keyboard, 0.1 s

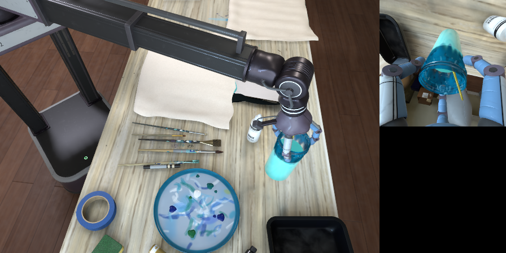R 274 686 390, 23 97 -12, 44 0 90, 83, tips 0 -46 146, 45 26 146, -43 25 147. Camera 862, -2 83 55, 100 2 0

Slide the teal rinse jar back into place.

> r4 x17
